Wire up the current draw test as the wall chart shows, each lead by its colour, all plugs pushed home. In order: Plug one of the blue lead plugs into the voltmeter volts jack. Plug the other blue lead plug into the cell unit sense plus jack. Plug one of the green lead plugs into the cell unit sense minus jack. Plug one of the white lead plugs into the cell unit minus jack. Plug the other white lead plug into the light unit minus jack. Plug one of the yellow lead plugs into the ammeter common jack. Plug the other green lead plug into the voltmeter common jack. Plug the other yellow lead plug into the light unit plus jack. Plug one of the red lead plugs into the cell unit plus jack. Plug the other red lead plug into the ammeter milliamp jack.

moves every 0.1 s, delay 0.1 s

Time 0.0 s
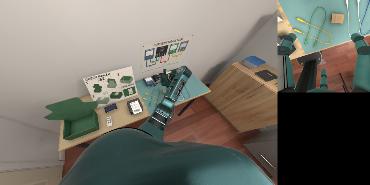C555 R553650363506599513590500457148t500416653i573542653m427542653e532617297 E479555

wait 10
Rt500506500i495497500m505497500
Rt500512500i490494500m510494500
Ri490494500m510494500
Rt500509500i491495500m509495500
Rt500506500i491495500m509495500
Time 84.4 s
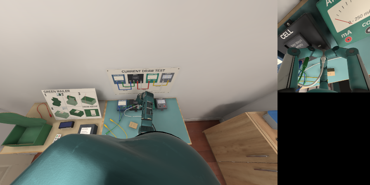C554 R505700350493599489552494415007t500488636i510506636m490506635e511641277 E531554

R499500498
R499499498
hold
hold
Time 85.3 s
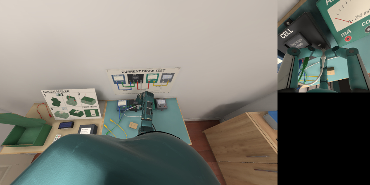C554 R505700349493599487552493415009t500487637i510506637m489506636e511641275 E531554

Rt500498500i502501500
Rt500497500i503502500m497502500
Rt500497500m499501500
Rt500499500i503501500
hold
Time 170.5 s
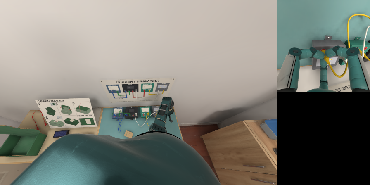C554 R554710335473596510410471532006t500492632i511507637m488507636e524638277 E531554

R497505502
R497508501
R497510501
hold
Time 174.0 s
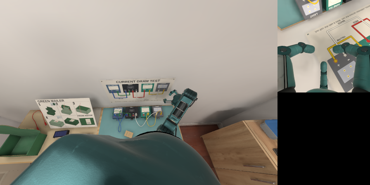C554 R561661349463568564445429544050t500467638i529517638m471517638e534637273 E531554

R499489503511524522500i497498499m503498499
R497486504510524522500t500501500i495497499m504498499
R495484504510524523500i495497500m502499500
R493482503510524523500t500504500
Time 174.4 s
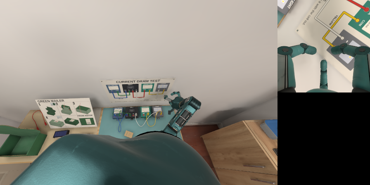C554 R561655351473542587491409541038t500471636i523513636m478513636e531641265 E531554

R492483502509524523500t500503499i498499499m502499499
R493482501509523524500t500509496i492495494m509495494
R495483500509522524500t500503500i500500499m501500500
R497483499510521525500t500503499i495497498m505497498
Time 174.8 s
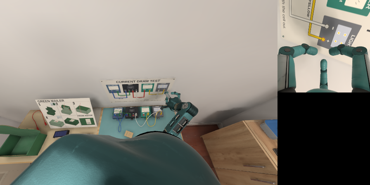C554 R559648352491526596529408527029t500475635i519511635m481511635e526644260 E531554

R497484498510521526500t500498502i504502503m496502503
R498484497510521526500
R499484496509520526500
R499484496509519526500t500499501
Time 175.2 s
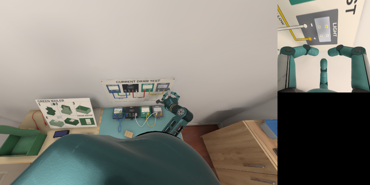C554 R558640352515514598565424501027t500477635i519511635m482510635e519646253 E531554

R499483496510519527500t500500501
R500483495510519527500
R500482494511519526500
R500482494511518526500
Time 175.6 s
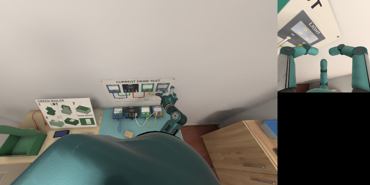C554 R559633350537511592585456471030t500476637i520512636m480511636e513648247 E531554

R501482493512517527500
R502483492512517527500
R503484491513517527500
R504485490514515527500
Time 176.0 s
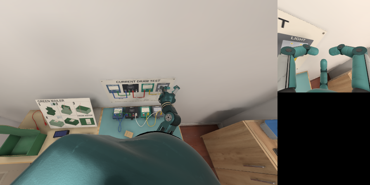C554 R560626347555515582583496445030t500477637i520512636m480511636e509648243 E531554

R505487490514513526500
R505489490513512523500
R505490491512511521500
R504491492512509518500
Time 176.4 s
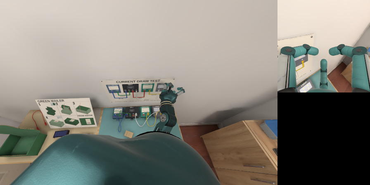C554 R562620342564522573565536433030t500477637i520512636m480511636e507648240 E531554

R504493493511507516500
R504495493509506513500
R503495494508505510500
R502496495506503508500
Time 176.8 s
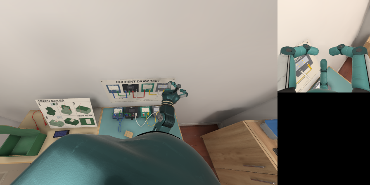C554 R564617339566527570546560434030t500477637i520512636m480511636e506648239 E531554

R502498498504502505500
R501500499
hold
hold
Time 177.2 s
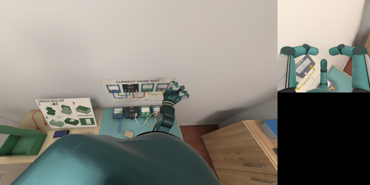C554 R565616338566527570539567437030t500477637i520512636m480511636e506648238 E531554

hold
B495500506
B485500515
B473499527
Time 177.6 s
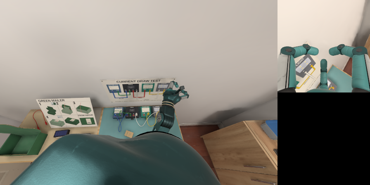C554 R564617337566528570539567437030t500477637i520512636m480511636e505648238 E531554

B462499538
R496497496 B453498547
B445497555
R499499499 B439497562
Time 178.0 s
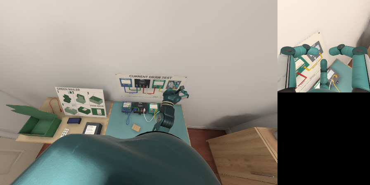C554 R565617338566527570539567437030t500477637i520512636m480511636e507648240 E531554

R500500499 B434496565
B431496569
B430495571
R499499498 B431496569
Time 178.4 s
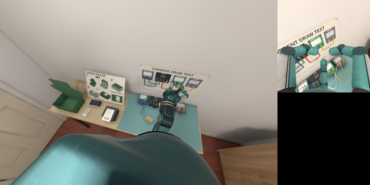C554 R564617338566528570539567437030t500477637i520512636m480511636e508648240 E531554

B434496565
B438496560
B445497555
R503501501 B453498545
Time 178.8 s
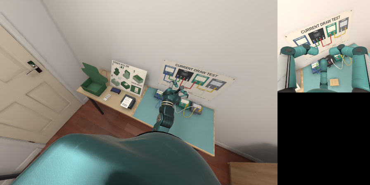C554 R564616338566527570539567437030t500477637i520512636m480511636e508648241 E531554

B463498536
R503501502 B473499527
B484499515
B495499506
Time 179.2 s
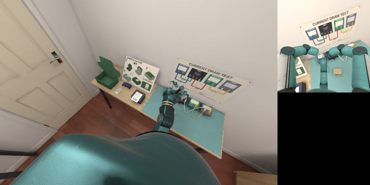C554 R565616338567527570539567437030t500477637i520512636m480511636e507648240 E531554

R503502503 B502499508
B505499516
B507499528
B509500538
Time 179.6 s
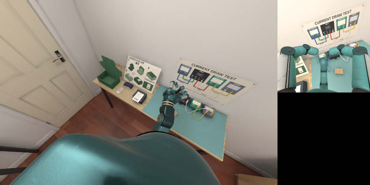C554 R564617338566528570539567437030t500477637i520512636m480511636e505648238 E531554

B511500548
B513500555
R499500501 B515500562
B517500569
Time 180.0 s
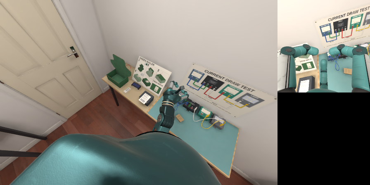C554 R565616338566527570539567437030t500477637i520512636m480511636e506648238 E531554

B518501576
R500500501 B519501582
R499500501 B520501585
B521501587
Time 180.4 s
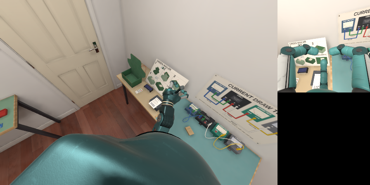C554 R564616338566527570539567437030t500477637i520512636m480511636e505648237 E531554

B521501590
B521502591
R500500500500499500500 B521502589
B521502586
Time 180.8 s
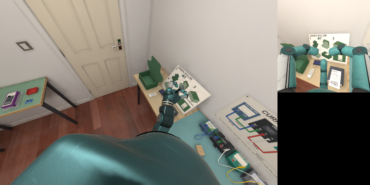C554 R564617338566527570539567437030t500477637i520512636m480511636e505648237 E531554

B520501581
B519501577
B517501572
B515501565
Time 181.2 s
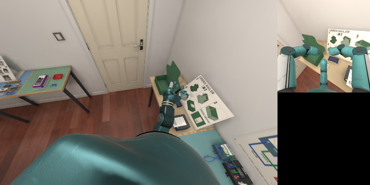C554 R564617338566528570539567437030t500477637i520512636m480511636e505648237 E531554

B514501556
B512501547
R500500499 B510501538
R501500499 B507500528
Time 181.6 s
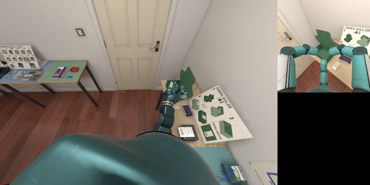C554 R564617338566527570539567437030t500477637i520512636m480511636e505648237 E531554

B504500518
B502500508
R500499498500501500500 B505500498
B514500490
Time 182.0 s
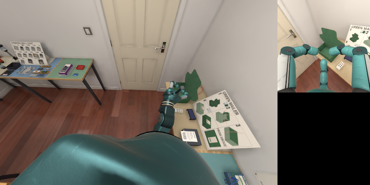C554 R565617338566527570539567437030t500477637i520512636m480511636e505648238 E531554

B525500485
B535500481
B545499476
R503502504 B553499470
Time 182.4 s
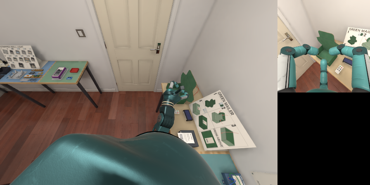C554 R565616338566527570539567437030t500477637i520512636m480511636e505648237 E531554

B560499467
B565498464
B568498460
R502501501 B570498460
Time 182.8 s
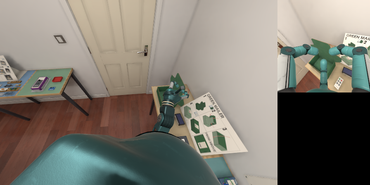C554 R565616338567527569539567437030t500477637i520512636m480511636e504648236 E531554

B570498460
B568498460
B565498463
B560498466
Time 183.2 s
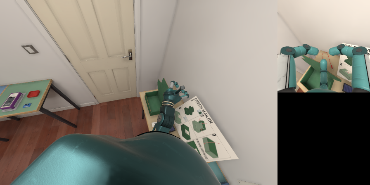C554 R565617337566528569539567436030t500477637i520512636m480511636e503648235 E531554

B553498470
R499499498 B544499475
B535499481
B525499486
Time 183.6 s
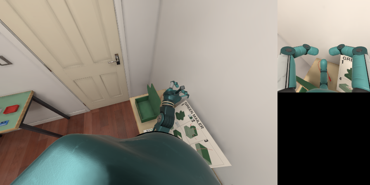C554 R565617337566528569538567436030t500477637i520512636m480511636e504648236 E531554

R497498497 B514500492
hold
hold
hold
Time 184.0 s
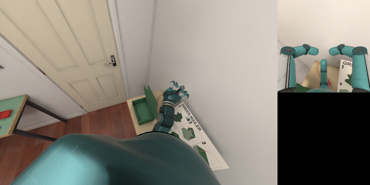C554 R564617337566528569538567436030t500477637i520512636m480511636e505648238 E531554

hold
hold
hold
hold
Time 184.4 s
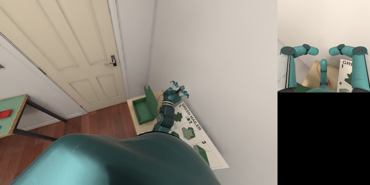C554 R565616338566528569539567437030t500477637i520512636m480511636e505648238 E531554

hold
hold
R500499504497498503500
R501503510493497507500
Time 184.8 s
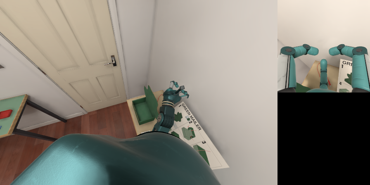C554 R565616338566528570538567436030t500477637i520512636m480511636e506648238 E531554

R502522514489496512500
R501544516486496515500
R500559516483496517500
R499563516482496517500
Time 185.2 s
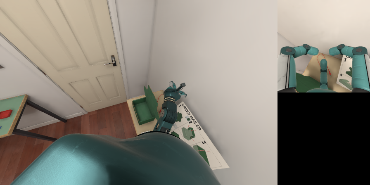C554 R564629343555550566531562428030t500477637i520512636m480511636e509648245 E531554

R498565516482496517500
R497565517481496517500
R496565516480497518500
R496566514480497519500
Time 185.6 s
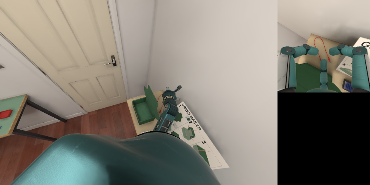C554 R563657350536578551522547414030t500477637i520512636m480511636e514647252 E531554

R497566509480497519500
R498564503481498519500
R496560498481499518500
R493556495481500516500
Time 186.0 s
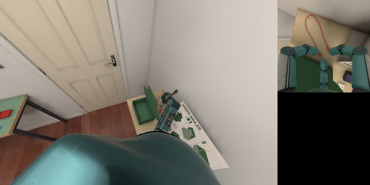C554 R561685352510596527514526404030t500477637i520512636m480511636e521644263 E531554

R490549494482500513500
R489544494484500510500
R491538495489501506500
R494533496493501503500
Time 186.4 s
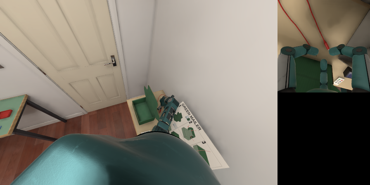C554 R557706349493600503512503401030t500477637i520512636m480511636e528638274 E531554

R496526496
R498520497499500500500
R500512498
hold
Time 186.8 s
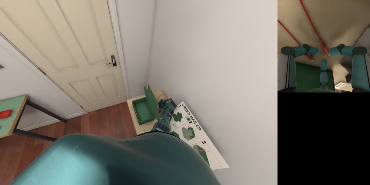C554 R555716348491600498511499401030t500477637i520512636m480511636e530636278 E531554

R500500500
hold
R499501499
R497505498500501500500
R496509496500502500500
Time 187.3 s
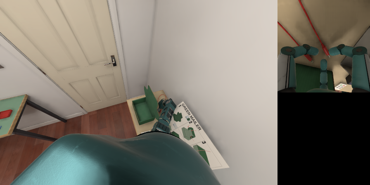C554 R555716348491600498511499401030t500477637i520512636m480511636e530636278 E531554

R496511497
R498511498
R500508500
R501506500
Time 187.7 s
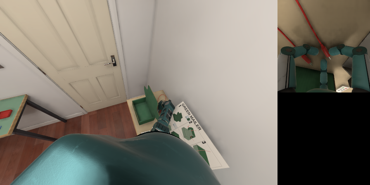C554 R554721347491600498509499400030t500477637i520512636m480511636e530636279 E531554

R501503501
hold
hold
Rt500503500i499499501m502499500
